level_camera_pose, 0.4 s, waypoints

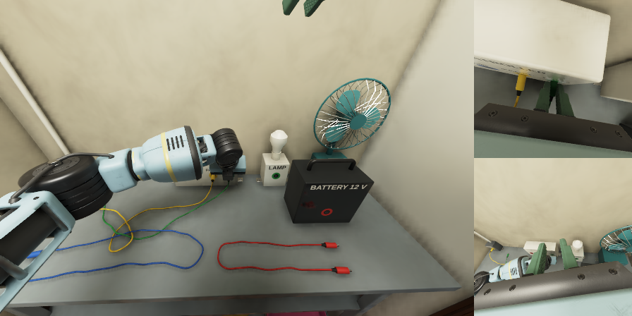R 95 -66 320, -27 51 81, 95 0 31, 28. L -31 377 456, -2 87 49, 100 0 3, 13. Base. Camera 1291, 0 54 84, 100 0 0
R524484330473551581595500531028 L492594364498587549600500503013 B500500500

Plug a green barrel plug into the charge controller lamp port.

R524484331473552581595500531028 L492594365498587550600500503026
